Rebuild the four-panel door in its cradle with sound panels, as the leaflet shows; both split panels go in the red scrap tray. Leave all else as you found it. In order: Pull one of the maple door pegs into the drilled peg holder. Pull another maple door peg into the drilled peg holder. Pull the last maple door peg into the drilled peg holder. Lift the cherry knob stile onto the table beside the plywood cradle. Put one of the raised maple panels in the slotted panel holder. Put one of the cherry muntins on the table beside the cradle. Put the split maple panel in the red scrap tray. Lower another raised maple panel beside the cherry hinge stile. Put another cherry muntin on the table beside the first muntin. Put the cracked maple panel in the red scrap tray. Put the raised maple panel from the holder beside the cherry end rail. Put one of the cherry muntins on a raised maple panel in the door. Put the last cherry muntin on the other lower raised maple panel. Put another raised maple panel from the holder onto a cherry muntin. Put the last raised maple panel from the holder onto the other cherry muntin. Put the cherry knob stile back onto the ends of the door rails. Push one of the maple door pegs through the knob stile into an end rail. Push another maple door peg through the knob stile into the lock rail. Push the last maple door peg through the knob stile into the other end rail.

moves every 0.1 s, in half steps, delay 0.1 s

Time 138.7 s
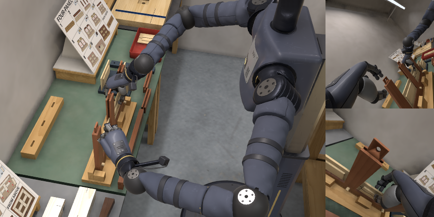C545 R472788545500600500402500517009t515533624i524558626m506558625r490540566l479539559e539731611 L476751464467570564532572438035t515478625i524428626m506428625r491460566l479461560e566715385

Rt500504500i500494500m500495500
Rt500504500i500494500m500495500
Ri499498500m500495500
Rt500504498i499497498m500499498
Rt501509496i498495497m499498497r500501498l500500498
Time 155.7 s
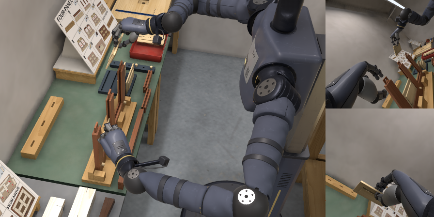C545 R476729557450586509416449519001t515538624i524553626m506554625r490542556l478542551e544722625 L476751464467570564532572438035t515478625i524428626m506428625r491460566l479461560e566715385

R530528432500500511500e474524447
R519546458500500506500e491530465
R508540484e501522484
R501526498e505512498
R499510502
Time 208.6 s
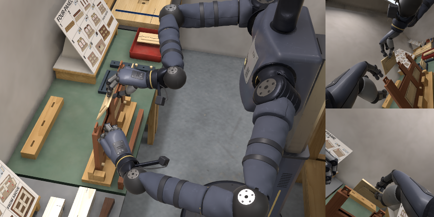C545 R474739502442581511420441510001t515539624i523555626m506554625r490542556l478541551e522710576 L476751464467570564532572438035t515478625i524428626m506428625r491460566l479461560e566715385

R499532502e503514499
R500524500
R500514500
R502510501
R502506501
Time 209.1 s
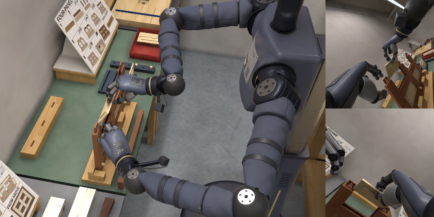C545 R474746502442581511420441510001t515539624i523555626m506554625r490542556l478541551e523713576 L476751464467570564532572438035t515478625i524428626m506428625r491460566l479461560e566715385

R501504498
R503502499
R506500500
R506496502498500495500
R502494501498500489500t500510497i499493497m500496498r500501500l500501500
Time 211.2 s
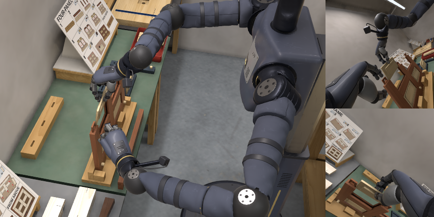C545 R465745504489599502402489514001t515538624i524554625m506554624r490543556l478542551e522709576 L477751464467570564532572438035t515478625i524428626m506428625r491460566l479461560e566715385

R499476502
R504470499501500504500t501512496i499495498
R510474497501500509500
R514482496502502513500
R516490497501502515500
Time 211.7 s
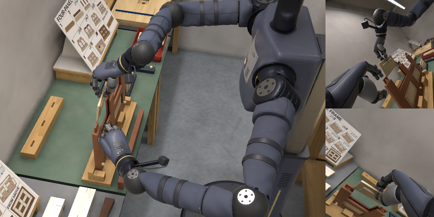C545 R466739504485599502402485514001t515538624i524554625m506555625r490543556l478542551e522707576 L476751464467570564532572438035t515478625i524428626m506428625r491460566l479461560e566715385

R516496497500502517500
R516496497500502519500
R518496498500502517500
R518494496500502517500e499494502
R518496496502502518500
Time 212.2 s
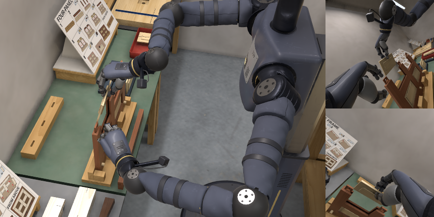C545 R470738503469595503406469516001t515538624i524554625m506555625r490543556l478542551e522708577 L476751464467570564532572438035t515478625i524428626m506428625r491460566l479461560e566715385

R517496495502502518500
R514496496501500515500t502511496
R511496498500500513500
hold
hold
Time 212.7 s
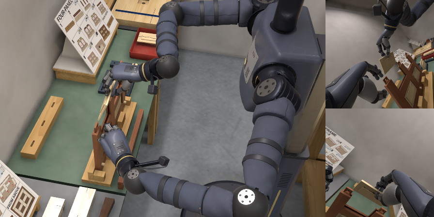C545 R473736502456589504412455516001t515538624i524554625m506555625r490543556l478542551e522707577 L476751464467570564532572438035t515478625i524428626m506428625r491460566l479461560e566715385

R502500501
hold
hold
hold
R502502501501502504500
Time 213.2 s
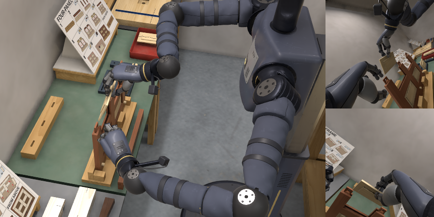C545 R473736502456590504412456516001t515538624i524554625m506555625r490543556l478542551e522707577 L476751464467570564532572438035t515478625i524428626m506428625r491460566l479461560e566715385

R504504501504502508500
R506508500506504513500
R506508500506504515500
R506508500506502513500
R504508501503502510500
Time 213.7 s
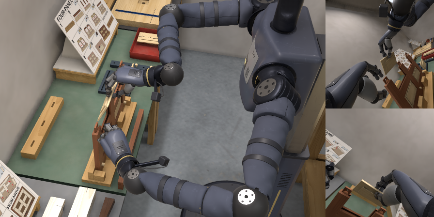C545 R474738502447584510418446517001t515538624i524554625m506555625r490543556l478542551e522709574 L476751464467570564532572438035t515478625i524428626m506428625r491460566l479461560e566715385

R501520503502502505500
R499534504
R499534502e503514499
R500524500e501506503
R500514500
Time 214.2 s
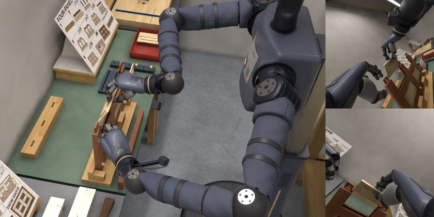C545 R474745503445583511419444517001t515538624i524554625m506555625r490543556l478542551e522712574 L476751464467570564532572438035t515478625i524428626m506428625r491460566l479461560e566715385

R502510501
R502506501t503511497m499495498
R503504499
R504502499
R504500499
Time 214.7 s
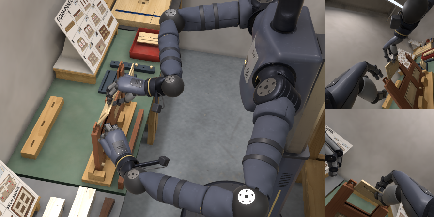C545 R474747502445583511419444517001t516538624i524554625m506555625r490543556l478542551e523713573 L476751464467570564532572438035t515478625i524428626m506428625r491460566l479461560e566715385

R504498501498500495500
R502496501496500488500
R495492502496500480500
R488490504496500475500
R482490504495500471500
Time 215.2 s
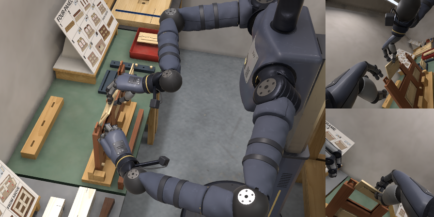C545 R474746503457590509412456518001t516538624i524554625m506555625r490543556l478542551e523712575 L476751464467570564532572438035t515478625i524428626m506428625r491460566l479461560e566715385

R477492505496500469500
R475492504495500471500e497486501
R475494504495500473500e498486499
R475498504495500477500e499490497
R477500505495500479500
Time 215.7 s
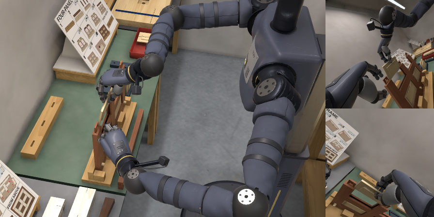C545 R469745503480598505404480520001t516538624i524554625m506555625r490543556l478542551e522710575 L476751464467570564532572438035t515478625i524428626m506428625r491460566l479461560e566715385

R480502504496500482500
R482502502496500486500
R491502501498500493500
hold
hold
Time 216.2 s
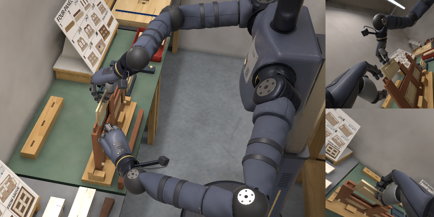C545 R465746504493600502402493520001t516538624i524554625m506555625r490543556l478542551e522709573 L476752464467570564532572438035t515478625i524428626m506428625r491460566l479461560e566715385

hold
hold
R499512502
R499528502
R499546502
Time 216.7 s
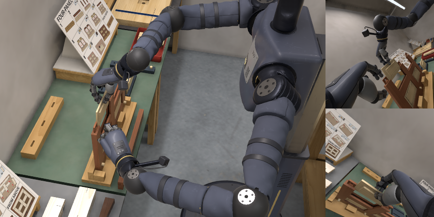C545 R465748504493600502402493520001t516538624i524554625m506555625r490543556l478542551e522710574 L476751464467570564532572438035t515478625i524428626m506428625r491460566l479461560e566715385

R499554502
R502550501t501511496
R500538500
R500526500
R502518501
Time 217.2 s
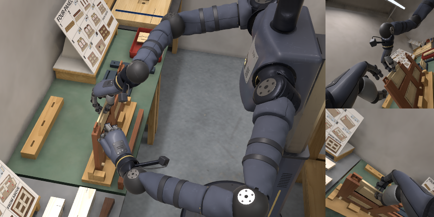C545 R465760504493600502402493520001t515539624i524554625m506555625r490543556l478542551e524717574 L476751464467570564532572438035t515478625i524428626m506428625r491460566l479461560e566715385

R502512501
R499506502e498496499
R499502502
hold
hold
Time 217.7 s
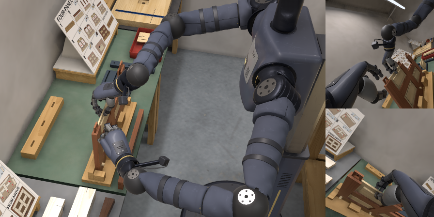C545 R465763504493600502402493520001t515539624i524554625m506555625r490543556l478542551e524718574 L476751464467570564532572438035t515478625i524428626m506428625r491460566l479461560e566715385

hold
hold
hold
R502500501
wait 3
Rt501506498i499497499m500497499
R499498502t500499500i500499500m500499500
Rt500499500i500502500m500502500
R500494500t500498500i500503500m500503500
R500480500t500497500i500504500m500504500
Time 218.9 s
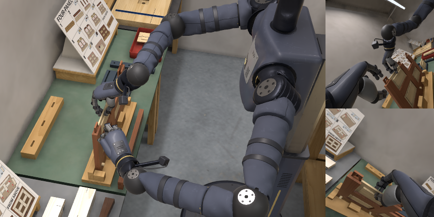C545 R465762504493600502402493520005t515536624i524556625m506557626r490543556l478542551e524717574 L476751464467570564532572438035t515478625i524428626m506428625r491460566l479461560e566715385

R502462501t500492500i500508500m500508500r500499502l500499501
R504438501t500493500r500500504l501498505
R508420507r500499505l500499503
R525418526501500498500r500497505l501499506e494458530
R545432547r500497504l501499504
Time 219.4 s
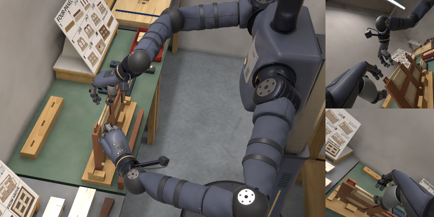C545 R466747506493600502402493520020t515529624i524564625m506564626r490542560l478540555e523712575 L476751464467569564532572438035t515478625i524428626m506428625r491460566l479461560e566715385

R559458569r500498503
R562484585r500500502
R557504592499498496500r500500502l500500501
R553516592l500500501e530514597
R546526594r500500502e538514598
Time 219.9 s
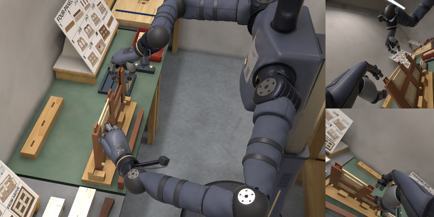C545 R481740526494600501402494519020t515529624i524564625m506565626r490540565l479539559e525710595 L476751464467569564532572438035t515478625i524428626m506428625r491460566l479461560e566715385

R539534594499500496500e546518594
R530538595e555520593
R523542597e562518589
R519546598501500496500e568516585
R514548594e571514577
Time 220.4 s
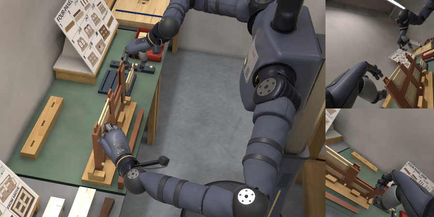C545 R491750552496600501402495519020t515529624i524564625m506565626r490540566l479539559e539715621 L476751464467570564532572438035t515478625i524428626m506428625r491460566l479461560e566714385

R506550593499498497500e576508573
R499552593e577506565
R496554592499500497500e572502555
R490556590e562500541
R484560588e558500535
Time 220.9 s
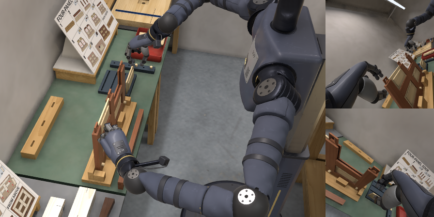C545 R491766580498600500402498518020t515529624i524564625m506565626r490540566l479539559e563717642 L476751464467570564532572438035t515478625i524428626m506428625r491460566l479461560e566715385

R481562585501498498500
R477564579
R474568576498500499500
R473572567
R477570555500500500500
